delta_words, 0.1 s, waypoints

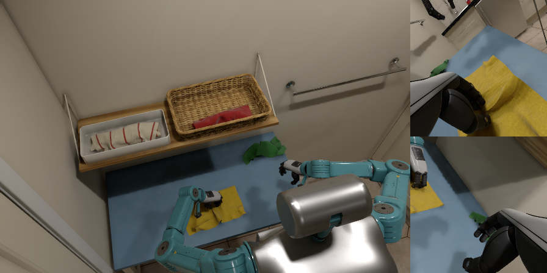R 326 1203 694, 0 100 0, -57 -1 82, 44, tips 15 17 124, 21 76 125, 4 77 125. L -8 1371 643, 0 100 1, -89 0 -45, 19, tips 15 -30 124, 21 -64 125, 4 -65 125. Base. Camera 1386, -3 79 61, 100 3 0

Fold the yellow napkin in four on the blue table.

R left 1 down 1 away 1 tipaway 0 open 1t500500500i500500500m500500500 L left 2 down 6 near 2 tipaway 0 close 19t503474491i499516494m500509497 B500500500
